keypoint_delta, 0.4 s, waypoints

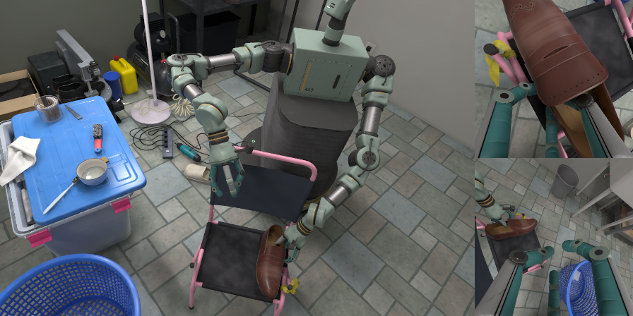R 68 724 533, 34 71 -61, -83 -7 -55, 38, tips 0 -8 145, 22 11 146, -42 24 147. L 298 1124 533, -41 88 -23, -91 -39 12, 26, tips 0 -1 138, 24 -20 147, -23 -20 147. Camera 1418, 8 73 68, 99 -11 0

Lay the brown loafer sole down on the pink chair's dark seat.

R500500500t500500499i500500500m501500500 L499518504495497500503501499t500488488i500507500m500508500
